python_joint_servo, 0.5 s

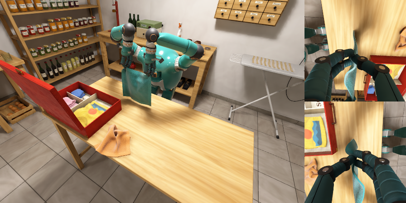R joints 156 36 -84 61 117 -116 -119, 507 -21 282, 0 -17 -99, -100 0 0, 0, tips 0 -8 145, 12 5 147, -12 4 146. L joints 159 64 -95 79 -54 104 50, 515 162 279, 0 -5 -100, 100 0 0, 0, tips 0 0 143, 12 -11 145, -12 -11 145. Torso joints 326. Base. Camera 1203 565 714, -69 -36 -63, -50 86 5
right.servo_j([2.723, 0.625, -1.471, 1.058, 2.048, -2.025, -2.078])
right.gripper.move(0.000)
right.move_thumb(0.000, -0.008, 0.145)
right.move_index(0.012, 0.005, 0.147)
right.move_middle(-0.012, 0.004, 0.146)
left.servo_j([2.777, 1.123, -1.663, 1.383, -0.941, 1.820, 0.876])
left.gripper.move(0.000)
left.move_thumb(0.000, 0.000, 0.143)
left.move_index(0.012, -0.011, 0.145)
left.move_middle(-0.012, -0.011, 0.145)
torso.move(0.326)
base.move(0.000, 0.000, 0.000)

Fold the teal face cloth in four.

right.servo_j([2.722, 0.622, -1.511, 1.045, 2.054, -1.998, -2.107])
right.move_thumb(0.000, 0.011, 0.135)
right.move_index(0.012, -0.011, 0.139)
right.move_middle(-0.012, -0.012, 0.138)
left.servo_j([2.757, 1.119, -1.667, 1.368, -0.956, 1.809, 0.855])
left.move_thumb(0.000, -0.013, 0.135)
left.move_index(0.012, 0.001, 0.140)
left.move_middle(-0.012, 0.000, 0.140)
